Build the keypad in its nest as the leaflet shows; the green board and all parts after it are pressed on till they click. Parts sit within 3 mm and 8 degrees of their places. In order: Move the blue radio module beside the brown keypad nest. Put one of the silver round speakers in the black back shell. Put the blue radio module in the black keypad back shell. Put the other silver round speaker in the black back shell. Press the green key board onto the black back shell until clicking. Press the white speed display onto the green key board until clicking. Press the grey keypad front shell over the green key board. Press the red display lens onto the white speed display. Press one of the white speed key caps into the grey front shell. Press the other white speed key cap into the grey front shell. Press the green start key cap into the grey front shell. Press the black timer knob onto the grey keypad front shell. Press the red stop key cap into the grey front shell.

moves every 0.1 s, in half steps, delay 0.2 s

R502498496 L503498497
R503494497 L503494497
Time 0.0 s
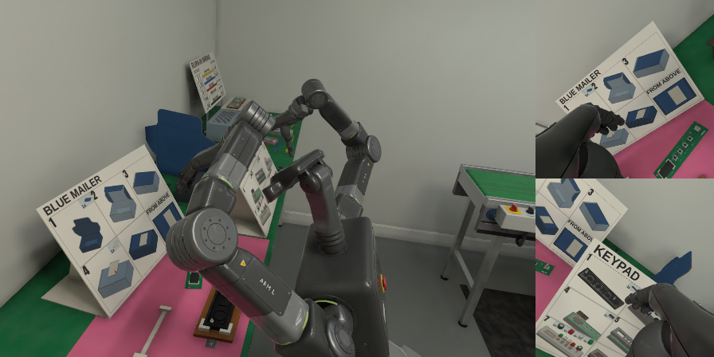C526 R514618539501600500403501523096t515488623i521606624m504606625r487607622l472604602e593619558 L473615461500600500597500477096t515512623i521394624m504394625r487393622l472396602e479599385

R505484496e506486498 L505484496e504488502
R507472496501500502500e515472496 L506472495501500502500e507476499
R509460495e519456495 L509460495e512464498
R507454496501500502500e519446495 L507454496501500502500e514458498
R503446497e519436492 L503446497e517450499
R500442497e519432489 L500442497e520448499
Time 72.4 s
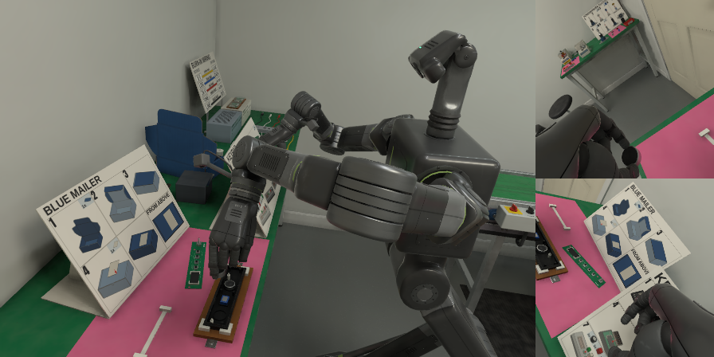C526 R511627523500600500405500468018t515523624i515571625m506543574r490540566l479539560e573621585 L485627401490599501520501598012t515471624i515434625m507455563r490457556l478458551e534559361

L500592560500498502500
L500594560500496502500
L499592558
L501586550502496500500
L504582538
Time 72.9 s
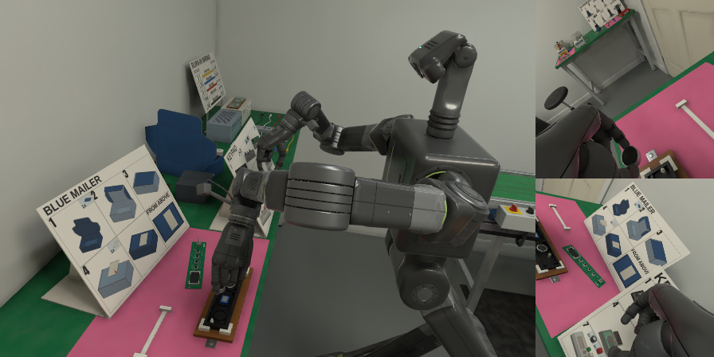C526 R511627523500600500405500468018t515523624i515571625m506543574r490540566l479539560e573621585 L485654417490599500517502598012t515471624i515435625m507455563r490457556l478458551e521570377

L504574524
L503568514
L503556506
L502542500
L502522500
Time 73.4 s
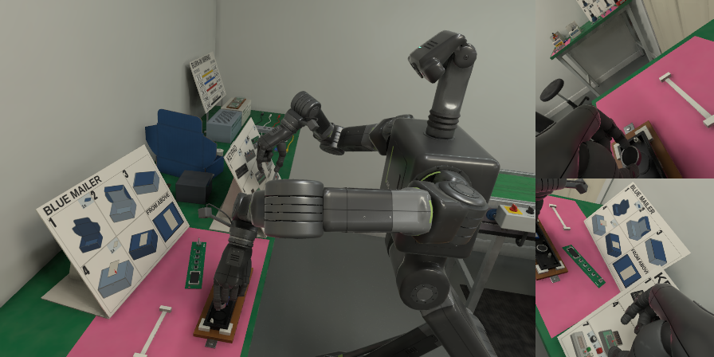C526 R511627523500600500405500468018t515523624i515571625m506543574r490540566l479539560e573621585 L486671423490599501516501599012t515471624i515435625m507455563r490457556l478458551e516582385

hold
hold
L502496498
hold
hold
L502498498
L502500496
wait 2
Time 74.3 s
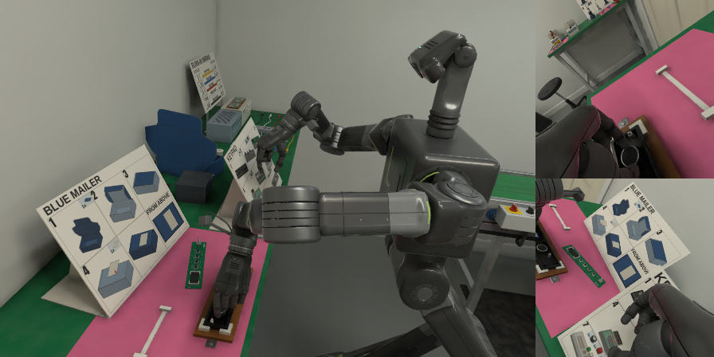C526 R511627524500600500405500468018t515523624i515571625m506543574r490540566l479539560e573621585 L486673422490599501516501599012t515471624i515435625m507455563r490457556l478458551e516584386

L502498498
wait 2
L504502496498500500500
L503506494
L504506496
hold
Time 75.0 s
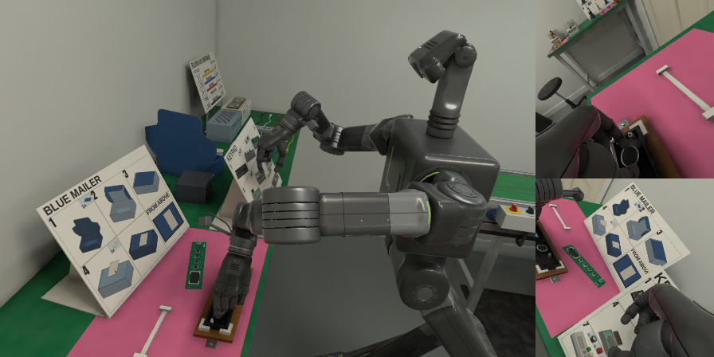C526 R511627524500600500405500468018t515523624i515571625m506543574r490540566l479539560e573621585 L486674422490599500516502599012t515471624i515435625m507455563r490457556l478458551e516584386

hold
hold
L502500498
L502502498500500502500
L502504498
L502506500
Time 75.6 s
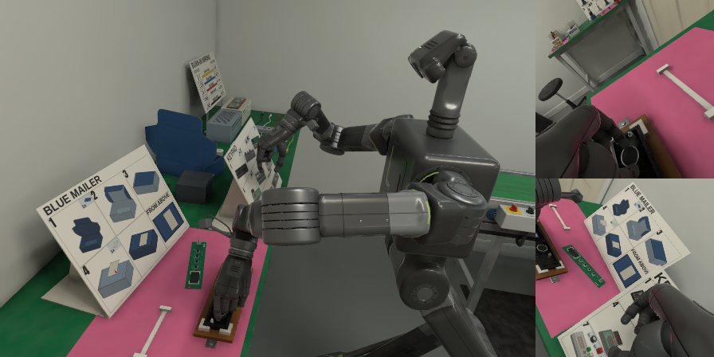C526 R511627524500600500405500468018t515523624i515571625m506543574r490540566l479539560e573621585 L486675421489599500516502599012t515471624i515435625m507455563r490457556l478458551e516585386

L502506500
hold
hold
L502500498
L502496500
hold
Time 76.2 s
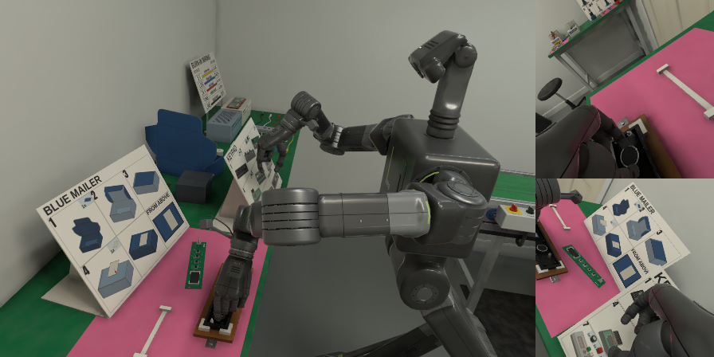C526 R511627524500600500405500468018t515523624i515571625m506543574r490540566l479539560e573621585 L486675422489599500516502599012t515472624i515435625m507455563r490457556l478458551e516585386

hold
L502498498
hold
hold
L502500498
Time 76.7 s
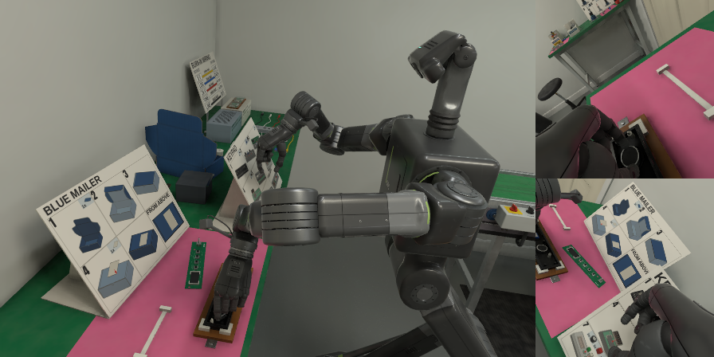C526 R511627524500600500405500468018t515523624i515571625m506543574r490540566l479539560e573621585 L486675422489599500516502599012t515472624i515435625m507455563r490457556l478458551e516585386

L500502498
L502504498
L502506500
hold
hold
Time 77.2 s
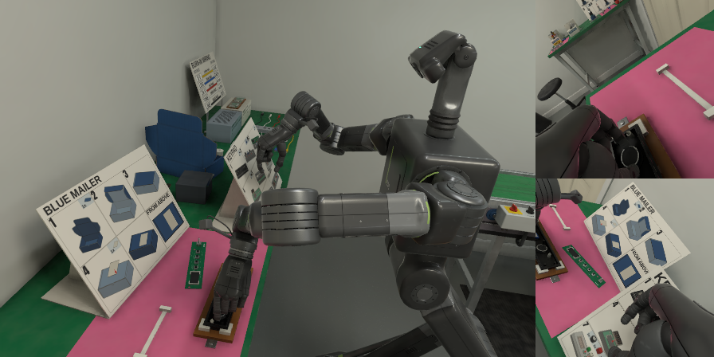C526 R511627524500600500405500468018t515523624i515571625m506543574r490540566l479539560e573621585 L486675422489599500516502599012t515472624i515435625m507455563r490457556l478458551e516585386

hold
L502496498
L502492498
L502492498
Lt501491498i501508498
L502496500
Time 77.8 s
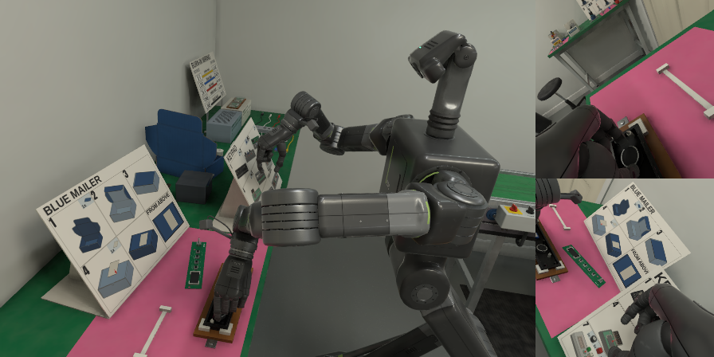C526 R511627524500600500405500468018t515523624i515571625m506543574r490540566l479539560e573621585 L486675422489599500516502599012t515472624i515435625m507455563r490457556l478458551e516585386

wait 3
L502498498
L502500496
L502504496
L502508498
hold
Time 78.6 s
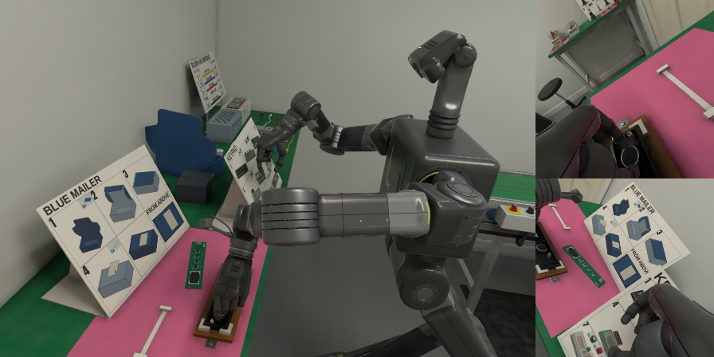C526 R511627524500600500405500468018t515523624i515571625m506543574r490540566l479539560e573621585 L486675421489599500516502599012t515472624i515434625m507455563r490457556l478458551e516585386

Lt501489497i502510497
L502502498t501488497i502511497
Lt501486496i502513496
hold
L502498498
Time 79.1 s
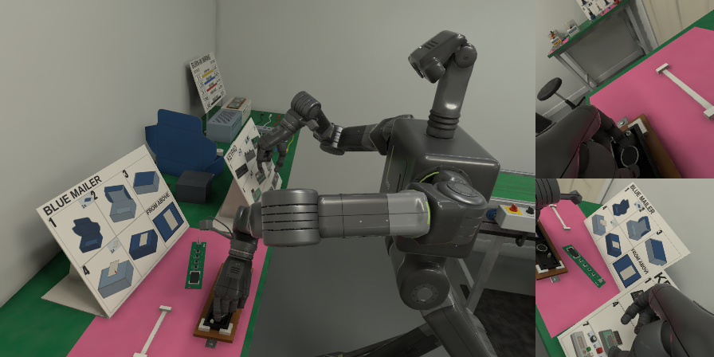C526 R511627524500600500405500468018t515523624i515571625m506543574r490540566l479539560e573621585 L486676422489599500516502599012t515471624i515435625m507455563r490457556l478458551e516585386

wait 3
Lt500492498i501508498
Lt500499500i500501500
Lt500501500i500499500
Lt500501500i500498500
Lt500502500i500498500
Lt500502500i500498500
hold
Lt500502500m500500501
L502494500m500501505r500502503l500500503
L500484500i500499500m500502507r500502506l500501504
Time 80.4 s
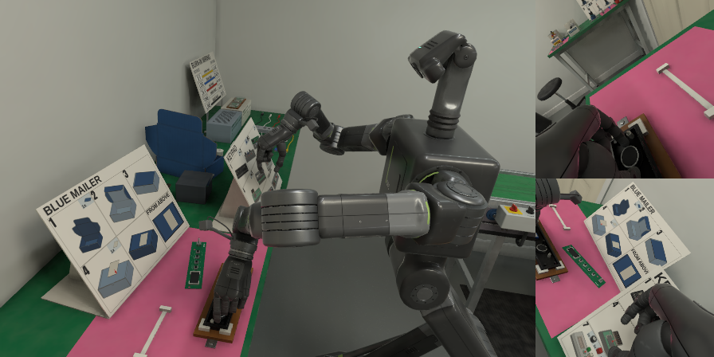C526 R511627523500600500405500468018t515523624i515571625m506543574r490540566l479539560e573621585 L486676421489599500516502599018t515476624i515431625m507455563r490457556l478458551e516585386

L500472500m499502508r500501504l501503504
L498458502500506500500m499500506r500500502l501502504
L495450509500514498500r500500502l500500503
L488450521498526496500l500500503
L485460532498534496500m500500502r500500502
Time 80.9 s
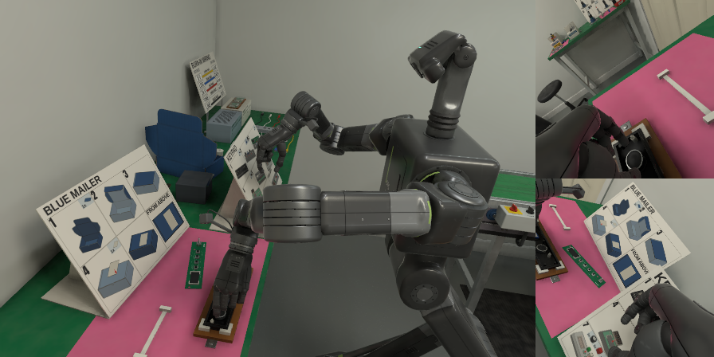C526 R511627523500600500405500468018t515523624i515571625m506543574r490540566l479539560e573621585 L485667423490599501522502597018t515476624i515430625m506457573r490459562l478460557e516581385

L485468538497538494500r500500502
L485470538497538494500r500500502l501500501
L483472538497538494500r500500502
L483474538500538496500r500500502
L485476536500538496500
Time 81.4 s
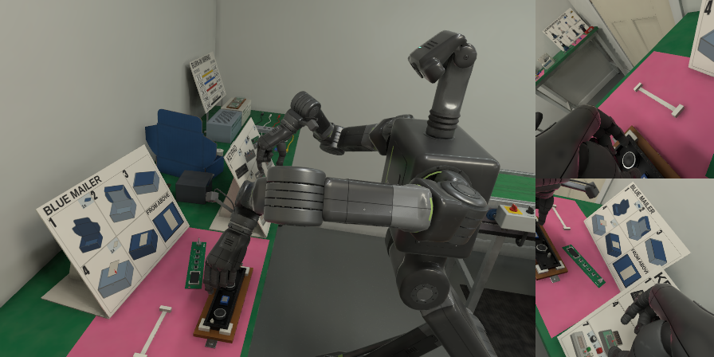C526 R511627524500600500405500468018t515523624i515571625m506543574r490540566l479539560e573621585 L481659432495600501553502585018t515476624i515430625m506457574r490459565l479461559e516575388

L485476536500538496500
L485476534497538494500
L485480530498536496500
L488484525500530496500
L492488519500522498500
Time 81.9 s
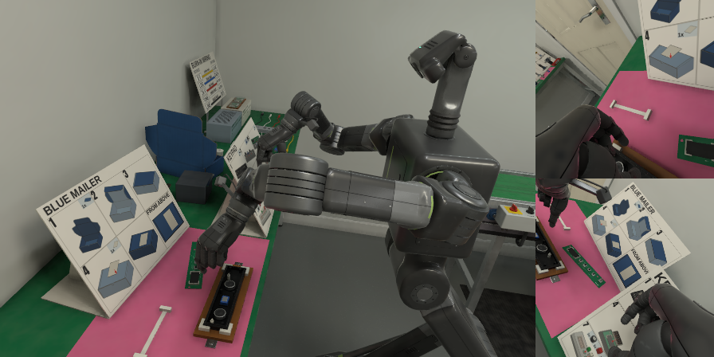C526 R511627524500600500405500468018t515523624i515571625m506543574r490540566l479539560e573621585 L477655440499600500575501566018t515476624i515430625m506457574r490459566l479461560e517571390

hold
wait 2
Lt501501500i500499500
Lt500507501i499492501
Lt500519502i499480502
Lt500529500i500471499
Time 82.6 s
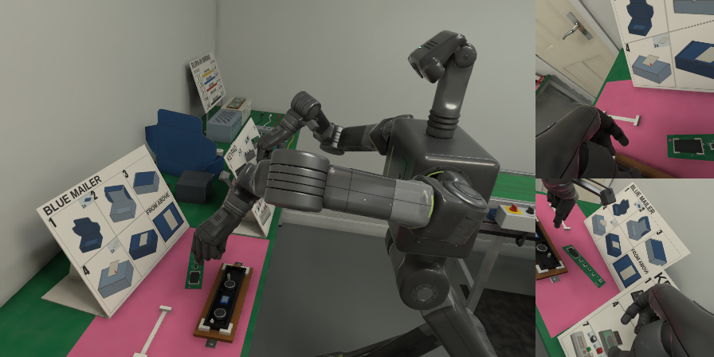C526 R511627524500600500405500468018t515523624i515571625m506543574r490540566l479539560e573621585 L476653443500600500581500559021t515478625i515427626m506457574r490459566l479461560e517570390

Lt501525498i501477498
Lt501518497i501485497
Lt500509498
hold
hold
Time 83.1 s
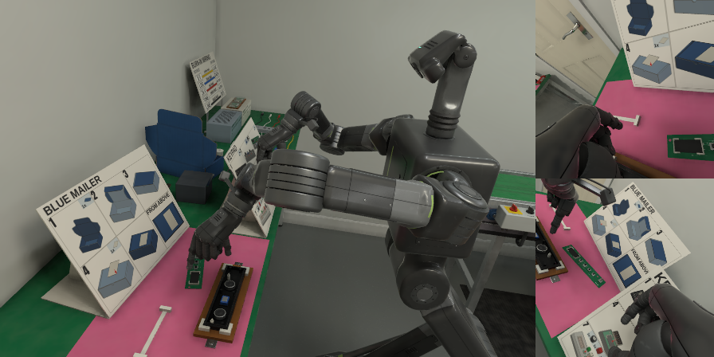C526 R511627524500600500405500468018t515523624i515571625m506543574r490540566l479539560e573621585 L476653443500600500581500559069t515510624i515396624m506457574r490459566l479461560e517570390

L490504517500512500500t500495501i500504501
L477510536500522500500t500490501i500510501
L469516555500530500500t500486501i500511501
L468520563500534500500t500488497i500513495
L470528567502538500500t500489492i500513489
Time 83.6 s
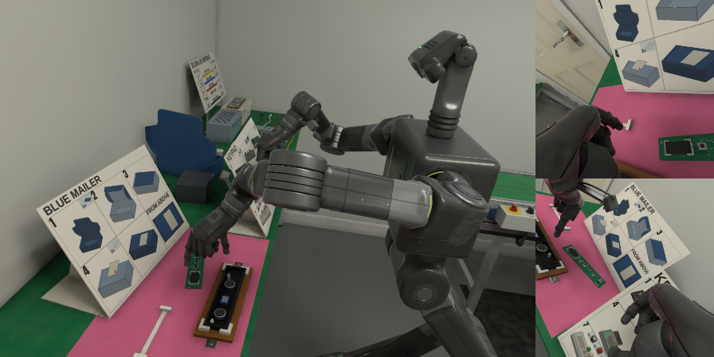C526 R511627524500600500405500468018t515523624i515571625m506543574r490540566l479539560e573621585 L471656451500600499589500546053t515500624i515406625m506457574r490459566l479461560e516572394

L474534567502538500500t500488484i500512484
L476542569502536502500t501491494i500502501m500500499
L476546569502536502500t499500498i499499499m500499500e489558537
L480554560500532502500t499500498i500500499e493570529
L484562546500524502500t500496496i501506494m500500499r500500499l500500499e496576522
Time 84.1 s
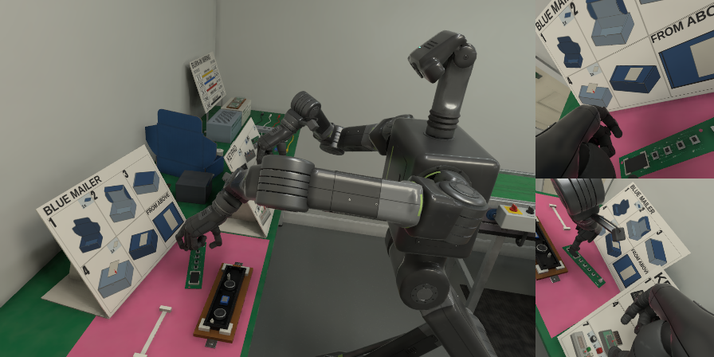C526 R511627524500600500405500468018t515523624i515571625m506543574r490540566l479539560e573621585 L465665467500600500598500518035t516486614i515417618m506457574r490459566l479461560e513581404

L492554525502514502500t500500497i500500497m500501500r500501500l500501500e499556514
L499540508t500500501i500500499l500501500e501538506
L502520498t500498500i500503499m500500499r500500499l500500499
L504508498500500500500t500501500i500501500m500499500r500499500l500499500
Lt500497499i500503499m500500499r500499499l500499499
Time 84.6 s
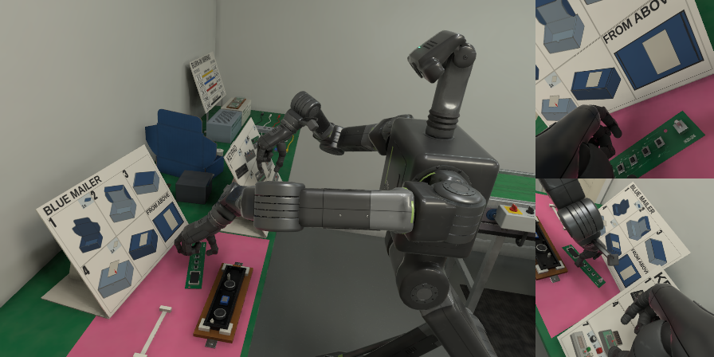C526 R511627524500600500405500468018t515523624i515571625m506543574r490540566l479539560e573621585 L463677474500600500600500507031t515485611i515422611m506457573r490460565l479461559e513593408

Lt501494499i501505499m500500497r500500497l500499498
Lt500492499i501507498r500500497l501500497
L502504500t500502497i500497498m500500502r500500502l500501501
L502514500t500503498i500497498m500500503r500500503
L500522500t500506498i499494499m500500503r500500502l500500502
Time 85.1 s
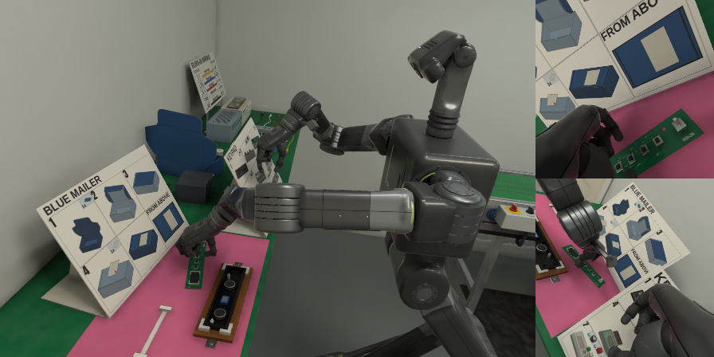C526 R511627524500600500405500468018t515523624i515571625m506543574r490540566l479539560e573621585 L463677474500600500600500507023t515480610i516427610m506457571r490460563l479461557e513594408

L500524500r500500501l500500501
L500518500t500502500
L502510500
L500500498
hold
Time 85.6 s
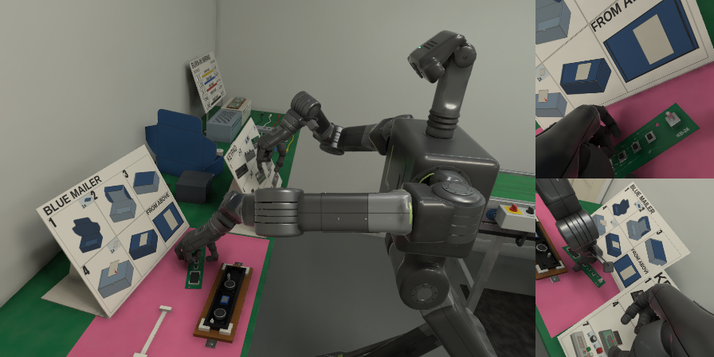C526 R511627524500600500405500468018t515523624i515571625m506543574r490540566l479539560e573621585 L463683474501600500600500507032t516485608i516421609m506457574r490460566l478461559e513597410

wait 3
L502502498
L502508498
L502510498
L502506498
L502508498
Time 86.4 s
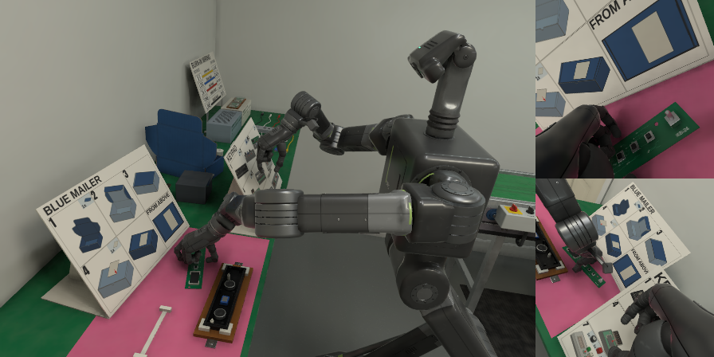C526 R512627524500600500405500468018t515523624i515571625m506543574r490540566l479539560e573621585 L463683474500600500600500507032t515485608i516421608m506457574r490460566l478461559e513598410

Li500500501
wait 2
L502506498t501495498i501505499
Lt501495499
L504504498
Li500505500
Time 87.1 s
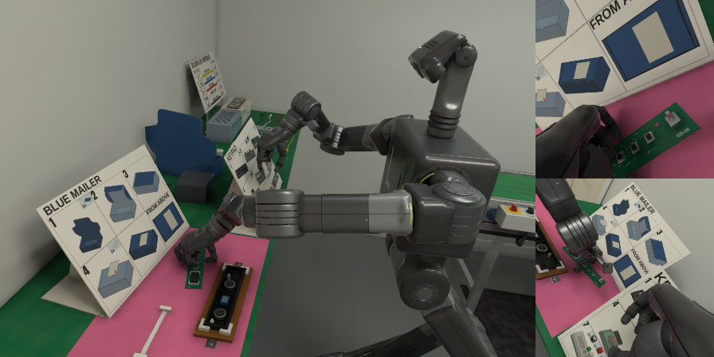C526 R511627524500600500405500468018t515523624i515571625m506543574r490540566l479539560e573621585 L463684474500600500600500507027t516482607i516424607m506457574r490460566l478461559e513598410

L506502497t500501500
L504504498i500502501
Lt500495499i500504499m500500499r500500499l501499499
Lt501489498i502508497m500500497r500500497l501499498
Lt501484496i502512495l501500497
Lt501485496i502513495m500500497r500500497l500500497
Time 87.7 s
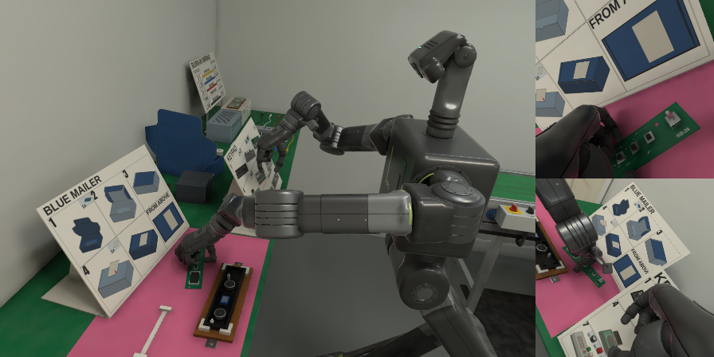C526 R511627524500600500405500468018t515523624i515571625m506543574r490540566l479539560e573621585 L463684474500600500600500507025t516482607i517427607m506457574r490460566l479461559e513598410

Li502514495m500500497r500500497
L502498498500500500500m500500497r500500497l500500498
L502496498m500500497r500500497l501499498
L504494500
L506490499t501485495m500500497r500499497l500499498
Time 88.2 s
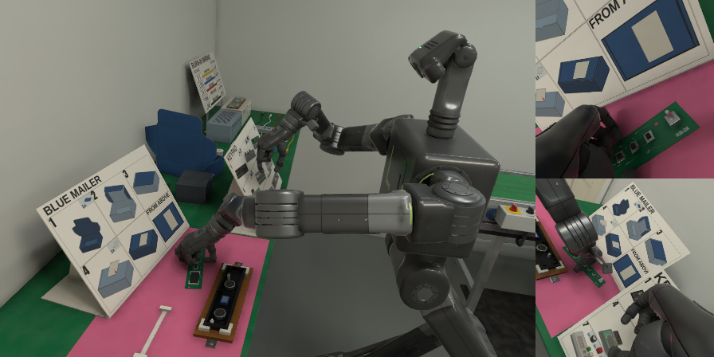C526 R511627524500600500405500468018t515523624i515571625m506543574r490540566l479539560e573621585 L463684474500600500600500507024t516481607i517427608m506456568r490460560l479460555e513598410

L504484500
L502480498m500500497l500500498
L500476498r499499498l500499498
L500472498
L500468498m500499499
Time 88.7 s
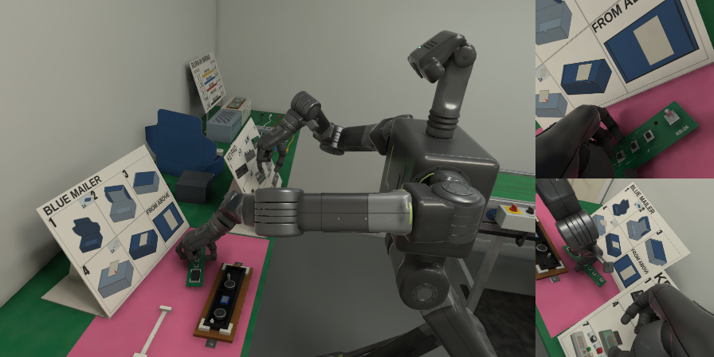C526 R511627524500600500405500468018t515523624i515571625m506543574r490540566l479539560e573621585 L463681474500600500600500507024t517480607i517427608m506456565r490459558l479459552e513596409

L502464498r500498499
L502462498
L502474498
hold
hold
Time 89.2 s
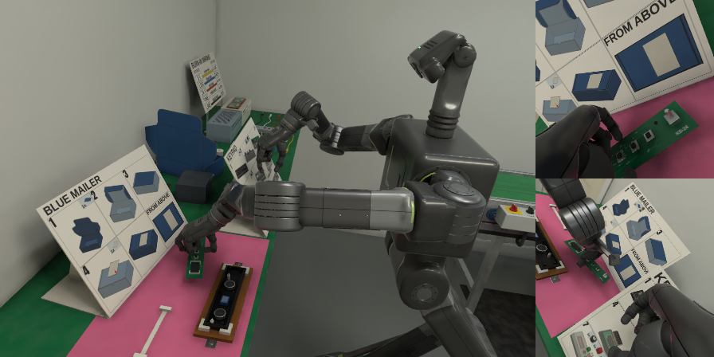C526 R511627524500600500405500468018t515523624i515571625m506543574r490540566l479539560e573621585 L463673474500600500600500507024t517480607i517427608m506455563r490457556l478458551e513591408

hold
L520484474500504500500
L539468448500508500500
L553454421500512500500
L556454414500514500500
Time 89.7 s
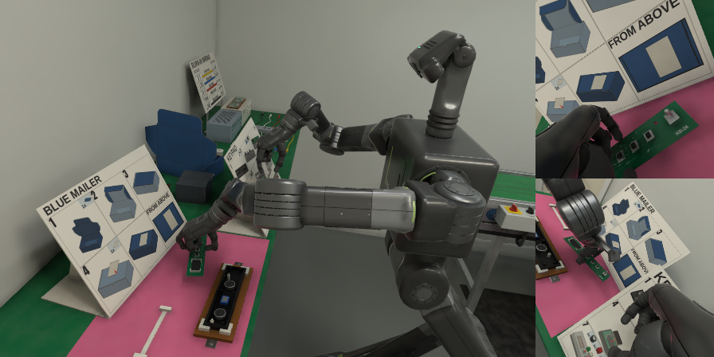C526 R511627524500600500405500468018t515523624i515571625m506543574r490540566l479539560e573621585 L466670470500600500600500504024t517480607i517427608m506455563r490457556l478458551e513588401

L560454408500516500500
L562458410500518500500
L564476414502522498500
L561502422502524498500
L547532445500516498500
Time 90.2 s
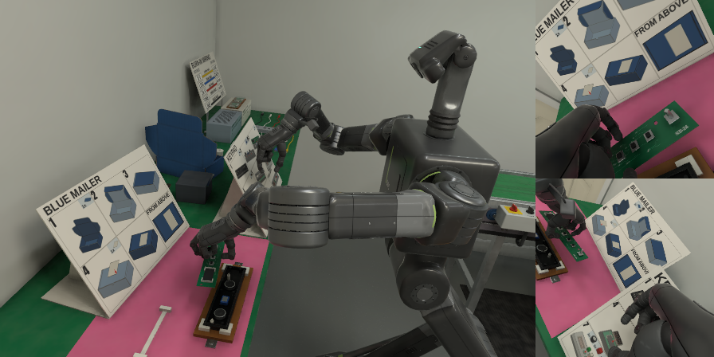C526 R511627524500600500405500468018t515523624i515571625m506543574r490540566l479539560e573621585 L480660448499600500599501490024t517480607i517427608m506455563r490457556l478458551e520579374

L533550469
L521554486500502498500
L513542493
L508522495
L504508498
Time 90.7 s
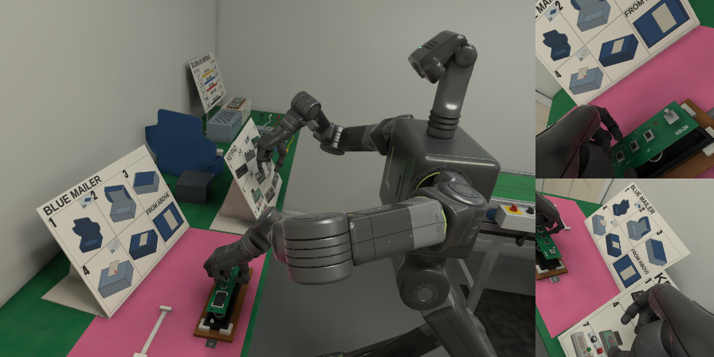C526 R511627523500600500405500468018t515523624i515571625m506543574r490540566l479539560e573621585 L488671440501600500598499482024t517480607i517427608m506455563r490457556l478458551e524585366

hold
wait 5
L500496502
hold
L502498500500500502500
hold
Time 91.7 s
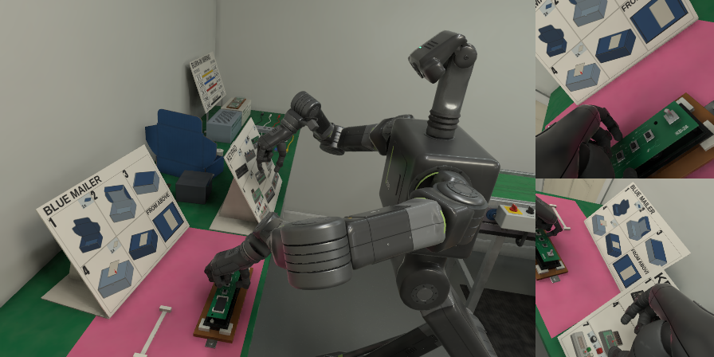C526 R511627523500600500405500468018t515523624i515571625m506543574r490540566l479539560e573621585 L488672440501600501598499482024t517480607i517427608m506455563r490457556l478458551e524586366

Lt499486495m500499499
L502500500
L502506500e497498506
L504512500
L504514498498500500500
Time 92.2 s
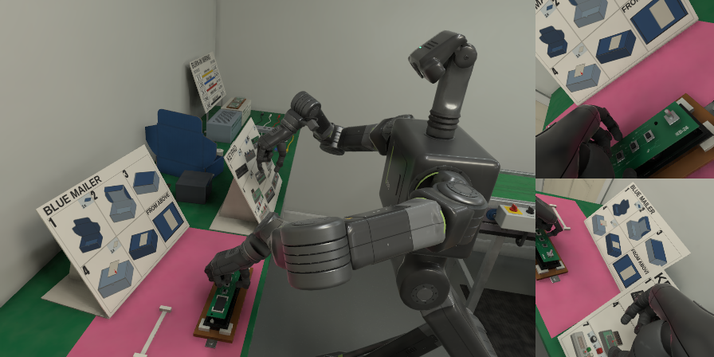C526 R511627523500600500405500468018t515523624i515571625m506543574r490540566l479539560e573621585 L488672440500600501598500482025t516480607i517427608m506455562r490457556l478458551e524587366

L504512496
hold
hold
hold
L502498502502496500500
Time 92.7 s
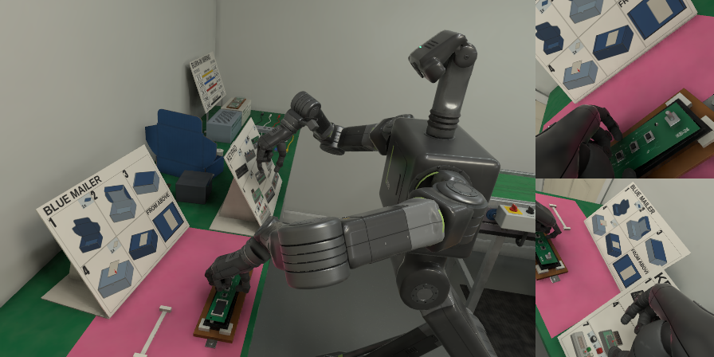C526 R511627523500600500405500468018t515523624i515571625m506543574r490540566l479539560e573621585 L488675439500600500598500482025t516480607i517427608m506454562r490457556l478458551e523587367

L502496502502494500500
L502498502502494500500
hold
L502498500
hold
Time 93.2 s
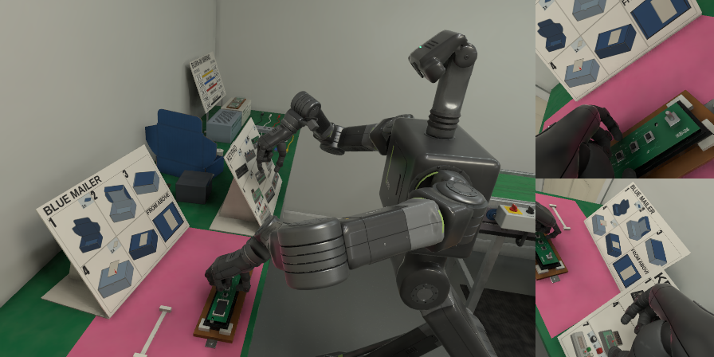C526 R511627523500600500405500468018t515523624i515571625m506543574r490540566l479539560e573621585 L488675440500600501599500486025t516480607i517427608m506454562r490457556l478458551e523588367

hold
hold
L500496500
hold
L500498500
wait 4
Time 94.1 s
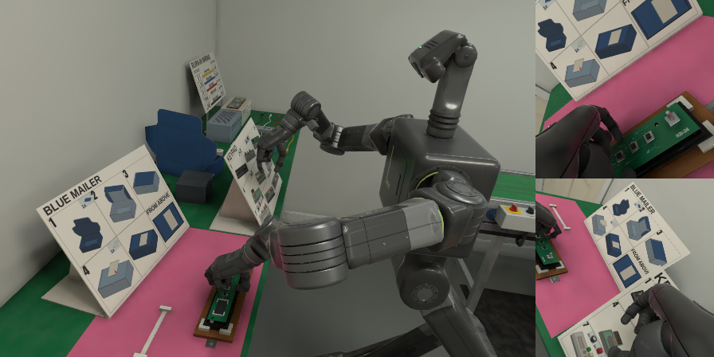C526 R511627523500600500405500468018t515523624i515571625m506543574r490540566l479539560e573621585 L488675440500600501599500486025t516480607i517427608m506454562r490457556l478458551e523588367

hold
L500500498
L500504500
L502506500
L502506500
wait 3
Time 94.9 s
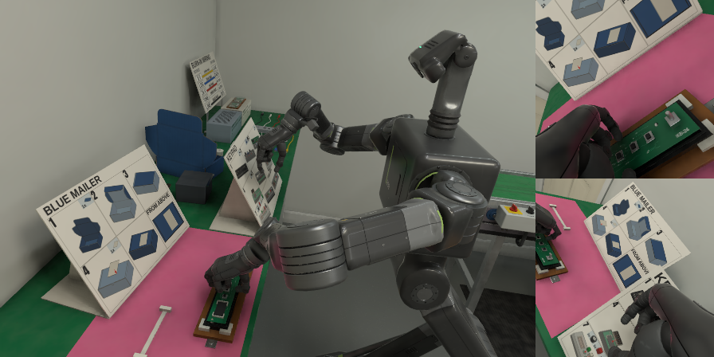C526 R511627523500600500405500468018t515523624i515571625m506543574r490540566l479539560e573621585 L488677440500600501599500486025t516480607i517427608m506454562r490457556l478458551e523589368

L502500500
L504502500
L502504498
L502504498500502500500t502486496i503515494
L502504498
hold
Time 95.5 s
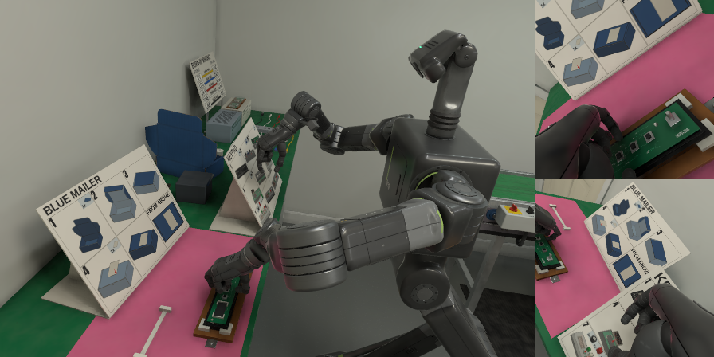C526 R512627523500600500405500468018t515523624i515571625m506543574r490540566l479539560e573621585 L488677440500600501599500485025t516480607i517427608m506454562r490457556l478458551e523589368

hold
L500498500
hold
hold
L502498500
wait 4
Li501514494
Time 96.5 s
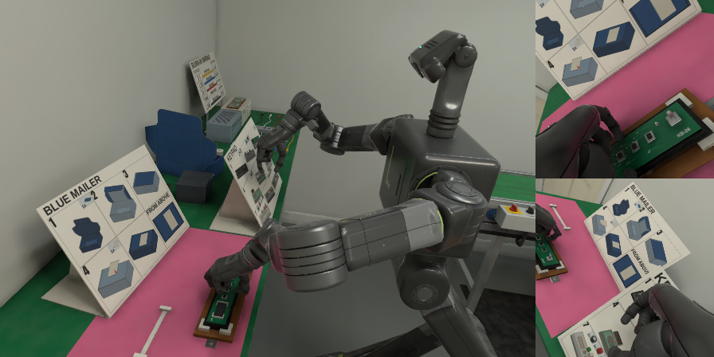C526 R511627523500600500405500468018t515523624i515571625m506543574r490540566l479539560e573621585 L488677440500600501599500485025t517481607i518427608m506454562r490457556l478458551e523589368

Lt500493498i500507497
Lt500501500i501500500
Li500499500
Lt500502500i500498500
Lt500503500i500497500
Lt499504501i499495501m500501505r500502504l500500503
Lm500501506r500501503l500501503
Lm500500506r500502507l501502506
Li499499500m500500506r500501504l500501504
Lm500501505r500500504l500500503
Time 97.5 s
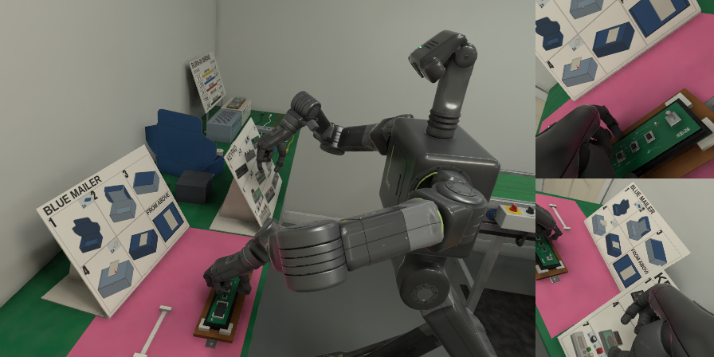C526 R511627523500600500405500468018t515523624i515571625m506543574r490540566l479539560e573621585 L488677440500600501599500485032t516485608i517422609m506455568r490458560l478460554e523589368

L502492500m500501504r500500502l500500502
L502482500t500500499r500500502
L502462496m500500501
L501442492m500500501r500500502l500500501
L501420488r500501501
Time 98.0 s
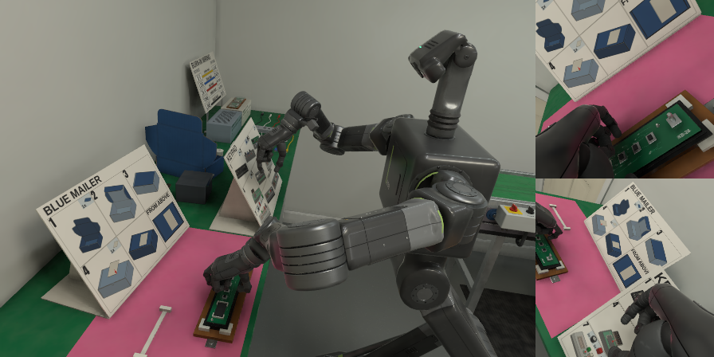C526 R511627523500600500405500468018t515523624i515571625m506543574r490540566l479539560e573621585 L488674440500600501599500485032t516485607i516421609m506456574r490459564l478460558e524587367

L499402486500502500500r500501501
L498390482l501501501
L500382480500504500500e539432466
L506380477498504500500e543432468
L508378475498504500500e547436469
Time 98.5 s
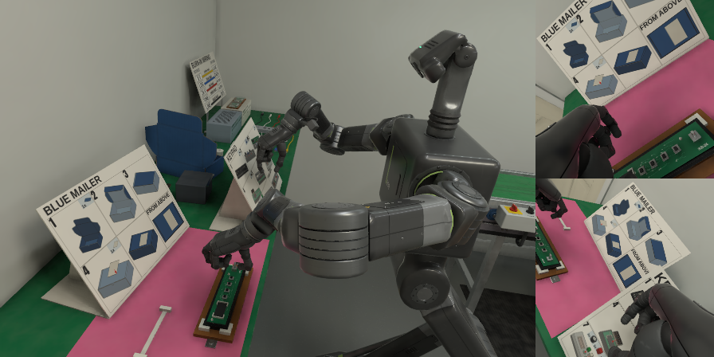C526 R511627523500600500405500468018t515523624i515571625m506543574r490540566l479539560e573621585 L487647436500600501599501483032t516485607i516421609m506456574r490460566l479461560e530574359

L508380475
L502380478500502498500
L502380478500504498500
L502380476
L504392478e537464486
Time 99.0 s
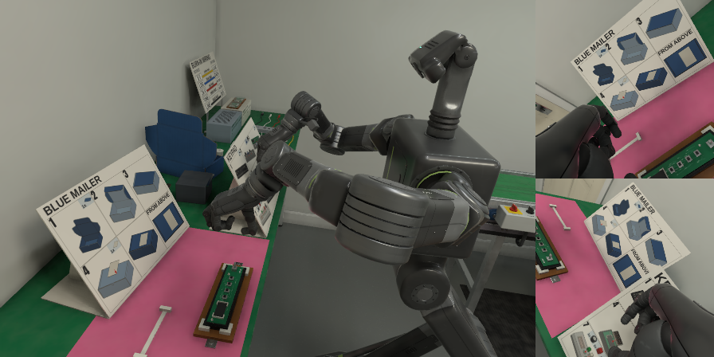C526 R511627523500600500405500468018t515523624i515571625m506543574r490540566l479539560e573621585 L488620430500600500598500481032t516485607i516421609m506456574r490460566l479461560e541561352

L502414482498502500500
L501446488
hold
hold
L500500500
